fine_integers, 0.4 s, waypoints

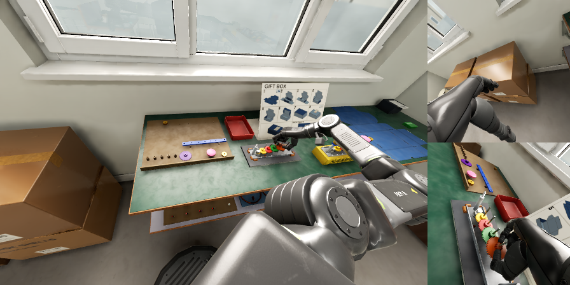R 179 -672 54, 6 5 -100, 98 20 7, 7, tips 18 31 106, 18 61 108, 7 45 63, -10 41 56, -22 41 51. L 450 241 249, 0 0 -100, -100 0 0, 96, tips 15 12 123, 21 -106 124, 4 -106 125, -13 -107 122, -28 -104 102. Base. Head -46 41. Camera 120 -62 559, 42 -54 -73, -71 -70 10
17876,-67187,5355,19713,24270,1246,657,1767,3122,10614,1803,6103,10793,681,4456,6262,-1015,4143,5634,-2182,4136,5075,44998,24098,24851,-22212,22210,13,9600,1504,1199,12308,2111,-10566,12423,397,-10620,12530,-1255,-10691,12154,-2815,-10438,10221,0,0,0,-7977,7213

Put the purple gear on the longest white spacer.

17881,-67198,5392,19715,24266,1247,1157,1768,2833,10618,1710,6495,10695,631,4388,7143,-1015,4043,6234,-2183,3936,5574,44979,24101,24858,-22220,22218,14,9600,1504,1199,12309,2110,-10566,12423,397,-10620,12530,-1255,-10691,12154,-2815,-10438,10221,-1,0,-2,-7970,7207
